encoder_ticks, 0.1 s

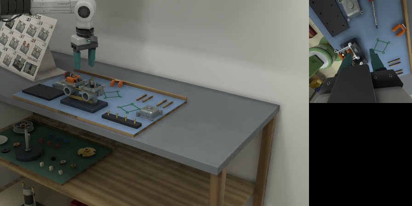R joints -63 76 96 120 -71 -96 -131, 683 27 155, 2 9 -100, 96 -29 -1, 55. Torso joints 534. Base. Camera -581 -1080 705, 78 48 -39, 53 -85 2
1336,2909,3137,3416,1240,954,561,55,534,0,0,2048

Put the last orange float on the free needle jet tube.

1384,2908,3136,3300,1238,1012,793,60,534,0,0,2048
